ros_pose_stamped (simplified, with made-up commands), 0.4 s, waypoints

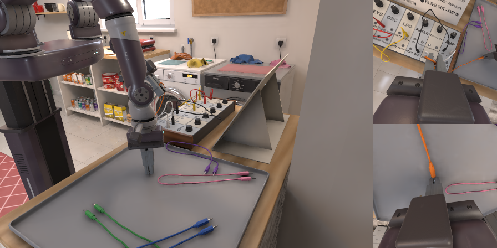R 444 -270 880, 3 -10 -99, 97 26 1, 2. L 412 24 1019, 64 -11 -76, -17 -99 0, 10. Base. Camera 655 -825 1286, -16 89 -42, 99 16 -3
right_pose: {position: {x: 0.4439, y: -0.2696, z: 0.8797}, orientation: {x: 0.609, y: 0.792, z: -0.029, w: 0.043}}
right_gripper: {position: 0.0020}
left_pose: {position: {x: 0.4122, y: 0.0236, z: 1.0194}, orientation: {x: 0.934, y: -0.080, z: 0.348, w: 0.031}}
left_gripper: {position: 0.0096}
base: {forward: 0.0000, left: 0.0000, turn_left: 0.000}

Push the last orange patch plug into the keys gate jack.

right_pose: {position: {x: 0.4427, y: -0.2652, z: 0.8985}, orientation: {x: 0.605, y: 0.795, z: -0.028, w: 0.042}}
right_gripper: {position: 0.0000}
left_pose: {position: {x: 0.4186, y: 0.0235, z: 1.0204}, orientation: {x: 0.934, y: -0.080, z: 0.348, w: 0.031}}
left_gripper: {position: 0.0003}
base: {forward: 0.0000, left: 0.0001, turn_left: 0.000}
